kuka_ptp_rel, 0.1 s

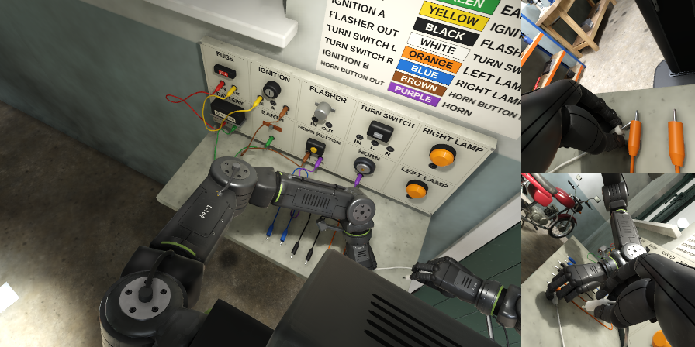R joints 46 69 -72 111 139 -34 -92, 418 -145 135, 16 48 -86, 6 87 49, 4, tips 12 30 105, 20 47 105, 5 46 105, -9 36 47, -18 35 43. L joints 65 16 -97 76 108 -65 -88, 404 -21 13, 0 0 -100, 75 67 0, 9, tips 13 -26 106, 21 -47 106, 5 -48 106, -8 -34 55, -18 -33 50. Torso joints 765. Base. Camera 79 50 868, 47 26 -84, 48 -88 -1

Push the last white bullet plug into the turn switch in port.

R: GRIP(0.0)
L: PTP_REL {A1 0.21, A2 0.14, A3 0.06, A4 0.40, A5 0.01, A6 -0.07, A7 0.31}
L: GRIP(0.0)
L: SET_thumb({thumb_x 0.5, thumb_y -5.0, thumb_z -1.2})
L: SET_index({index_x -0.8, index_y 2.1, index_z -0.7})
L: SET_middle({middle_x 0.0, middle_y 2.4, middle_z -0.8})
L: SET_little({little_x 0.7, little_y 0.1, little_z -1.0})
